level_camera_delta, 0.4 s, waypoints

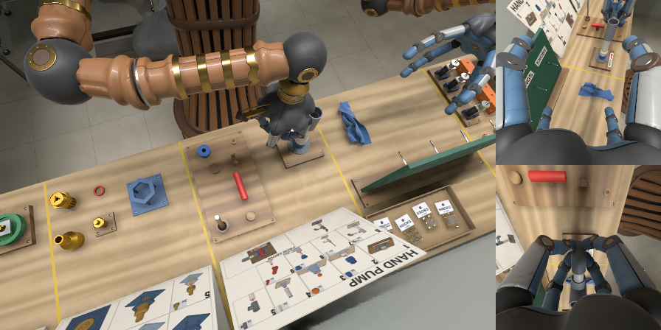R 102 640 316, -1 100 -1, 42 2 91, 22, tips 0 -19 178, 22 0 178, 0 22 178, -19 0 179. L 484 537 409, -63 59 -51, -78 -53 35, 195, tips 0 110 179, 110 0 179, 0 -110 179, -110 0 179. Camera 816, 3 95 32, 100 -3 0

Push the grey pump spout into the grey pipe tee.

R505500502500500500485t500524484i465498476m498465476r536501474 L499500499
